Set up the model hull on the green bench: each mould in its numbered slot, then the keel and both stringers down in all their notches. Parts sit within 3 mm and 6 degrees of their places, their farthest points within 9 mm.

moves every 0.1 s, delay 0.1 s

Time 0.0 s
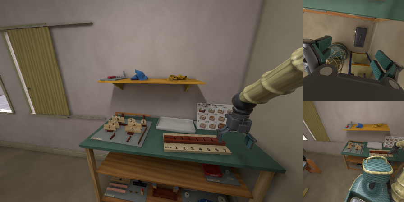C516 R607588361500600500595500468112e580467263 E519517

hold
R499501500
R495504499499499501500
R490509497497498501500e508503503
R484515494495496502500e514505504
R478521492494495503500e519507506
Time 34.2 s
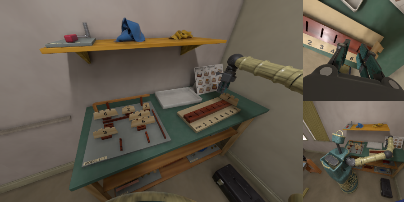C535 R639599429501600501581499559030e656544309 E501536

R436501489500490501500e495495505
R437501490500490501500e493496507
R436501490499490501500e489493510
R436501490499490501500e487494512
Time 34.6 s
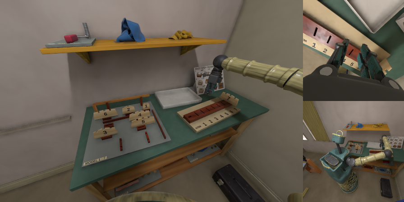C535 R611600424501600501571499570036e654542311 E501536

R436500489500490501500e486494514
R437500489500490500500e485494514
R437500489500490500500e481494518
R437501490499490501500e479493518
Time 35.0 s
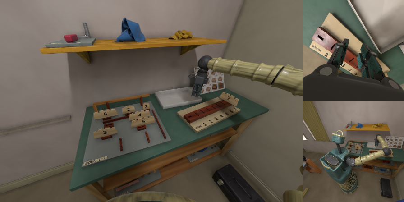C535 R584600420501600501560499580036e648539317 E501536

R438500490500490501500e477494520
R437500489500490501500e475493520
R438501489500490501500e473494521
R437501490500490500500e470495522
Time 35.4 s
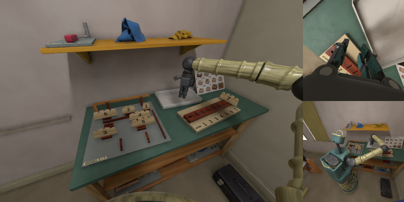C535 R557601415501600501547499588036e638536325 E501536

R438500490500490500500e468495522
R438500489500490501500e467495521
R438500489500490501500e465496521
R439500490500491500500e462496521
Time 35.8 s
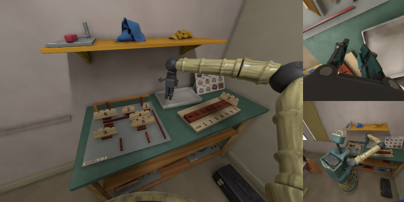C535 R530601410501600501533499595036e624533335 E501536

R438500490500491500500e460497521
R437501489500490501500e458498520
R438501489500490501500e457498518
R438500489500490501500e455499517
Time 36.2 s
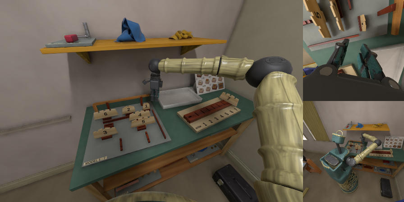C535 R503601405501600501519499598036e606531343 E501536

R438500490500490500500e453500516
R438500490500490500500e451500514
R438500490500490501500e450501512
R438500489500490501500e450503510
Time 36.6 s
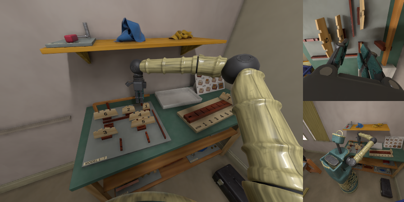C535 R476601401501600500504500600036e585531350 E501536

R438500489500490500500e447504509
R438500489500491500500e447504506
R438500489501490501500e446505504
R439501490501490501500e446506501
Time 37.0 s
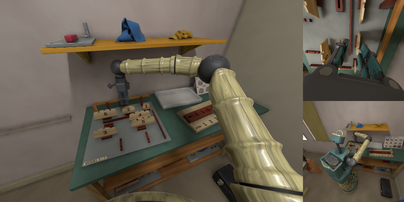C535 R449602396501600500489501599036e561532354 E501536

R439503490501491501500e445507499
R444509491500491500500e448511498
R452516492500492500500e455515498
R466520495501495501500e469515499
